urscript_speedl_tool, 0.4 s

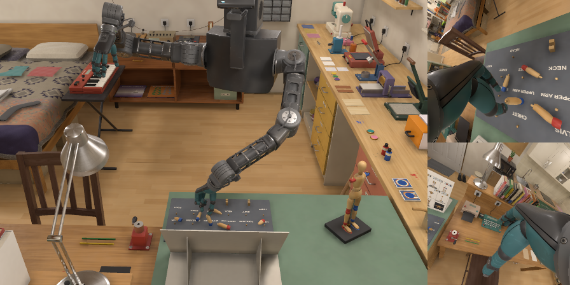R -416 576 1505, 0 100 0, -28 0 -96, 96, tips 15 -12 123, 21 106 124, 4 106 125, -13 107 122. L -36 1106 1268, -7 94 -34, 65 -21 -73, 18, tips 15 -24 124, 15 -71 126, 6 -43 74, -10 -40 66. Base. Camera 1186, 0 52 85, 100 0 0

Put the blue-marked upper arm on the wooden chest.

speedl(in_tool([0.000, 0.000, 0.000, 0.00, 0.00, 0.00]), a=5) # right
rq_move(0) # right
set_thumb([0.000, 0.000, 0.000]) # right
set_index([0.000, 0.000, 0.000]) # right
set_middle([0.000, 0.000, 0.000]) # right
set_ring([0.000, 0.000, 0.000]) # right
speedl(in_tool([0.001, 0.003, 0.009, 0.00, 0.00, 0.00]), a=5) # left
rq_move(208) # left
set_thumb([0.000, 0.000, 0.000]) # left
set_index([0.000, 0.000, 0.000]) # left
set_middle([0.000, 0.000, 0.000]) # left
set_ring([0.000, 0.000, 0.000]) # left
set_base([0.000, 0.000, 0.000])
